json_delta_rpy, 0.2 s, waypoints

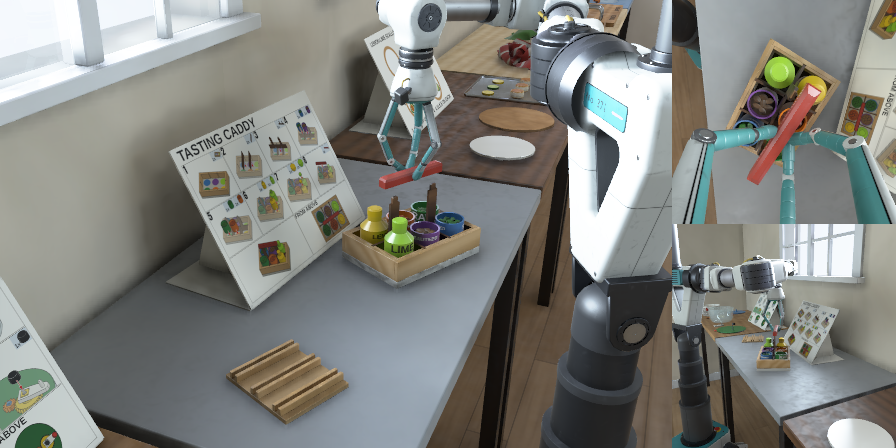R 214 -413 172, 0 -1 -100, 53 -84 1, 11, tips 0 -15 198, 3 9 195, -4 9 196. Base. Camera 498 848 693, -10 -89 -44, -99 11 0

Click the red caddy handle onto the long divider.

{"arm": {"position": {"x": -3.6, "y": 6.4, "z": -8.8}, "rotation": {"roll": 1.9, "pitch": 0.3, "yaw": 1.3}, "grip": 0.28, "thumb": {"thumb_x": 0.0, "thumb_y": 36.9, "thumb_z": -16.1}, "index": {"index_x": -34.0, "index_y": -27.7, "index_z": -22.8}, "middle": {"middle_x": 34.7, "middle_y": -26.5, "middle_z": -22.9}}, "base": {"forward": 0.0, "left": 0.5, "turn_left": 0.0}}
